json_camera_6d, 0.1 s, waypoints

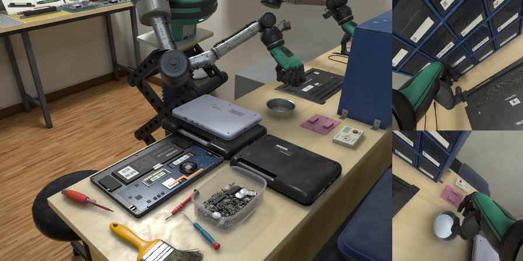R 309 -148 1178, 1 85 52, 70 36 -61, 6, tips 18 32 107, 18 62 108, 6 43 74, -10 40 66, -21 39 59. L 608 -284 1376, 3 86 51, -69 -35 63, 6, tips 17 -32 106, 18 -62 107, 6 -43 74, -10 -40 66, -21 -39 60. Base. Camera 584, -2 -86 -51
{"right": {"position": [0.309, -0.148, 1.178], "rotation": [0.714, -0.373, 0.592, 0.700, 0.364, -0.615], "gripper": 0.006, "thumb": [0.018, 0.032, 0.107], "index": [0.018, 0.062, 0.108], "middle": [0.006, 0.043, 0.074], "ring": [-0.010, 0.040, 0.066], "little": [-0.021, 0.039, 0.059]}, "left": {"position": [0.608, -0.284, 1.376], "rotation": [-0.719, 0.373, -0.586, -0.694, -0.345, 0.632], "gripper": 0.006, "thumb": [0.017, -0.032, 0.106], "index": [0.018, -0.062, 0.107], "middle": [0.006, -0.043, 0.074], "ring": [-0.010, -0.040, 0.066], "little": [-0.021, -0.039, 0.060]}, "base": [0.000, 0.000, 0.000]}

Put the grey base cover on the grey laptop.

{"right": {"position": [0.332, -0.173, 1.221], "rotation": [0.700, -0.380, 0.605, 0.714, 0.348, -0.608], "gripper": 0.006, "thumb": [0.018, 0.032, 0.106], "index": [0.018, 0.062, 0.107], "middle": [0.007, 0.043, 0.074], "ring": [-0.010, 0.040, 0.067], "little": [-0.021, 0.039, 0.059]}, "left": {"position": [0.619, -0.269, 1.376], "rotation": [-0.682, 0.390, -0.618, -0.730, -0.322, 0.602], "gripper": 0.006, "thumb": [0.017, -0.031, 0.106], "index": [0.018, -0.062, 0.107], "middle": [0.006, -0.043, 0.075], "ring": [-0.010, -0.041, 0.066], "little": [-0.021, -0.039, 0.060]}, "base": [0.000, 0.000, 0.000]}
